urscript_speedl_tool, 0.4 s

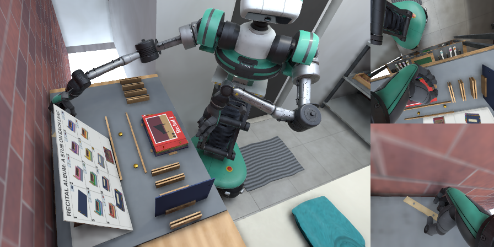R -467 811 720, 0 98 -20, -99 2 14, 23, tips 16 20 108, 17 72 108, 6 44 74, -10 40 66, -21 39 60. L 138 733 602, -65 47 -60, -32 -88 -36, 12, tips 15 -34 124, 23 -60 125, 6 -60 125, -10 -41 66, -21 -39 60. Base. Camera 868, 8 74 67, 99 -11 0

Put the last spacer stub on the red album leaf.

speedl(in_tool([-0.010, 0.019, 0.015, -0.03, -0.01, 0.10]), a=5) # right
rq_move(219) # right
set_thumb([0.002, 0.012, -0.005]) # right
set_index([0.001, -0.004, -0.001]) # right
set_middle([0.000, 0.000, 0.000]) # right
set_ring([0.000, 0.002, 0.000]) # right
set_little([0.001, 0.002, -0.001]) # right
speedl(in_tool([0.000, 0.000, 0.000, 0.00, 0.00, 0.00]), a=5) # left
rq_move(223) # left
set_thumb([0.000, 0.000, 0.000]) # left
set_index([0.000, 0.000, 0.000]) # left
set_middle([0.000, 0.000, 0.000]) # left
set_ring([0.000, 0.000, 0.000]) # left
set_little([0.000, 0.000, 0.000]) # left
set_base([0.000, 0.000, 0.000])
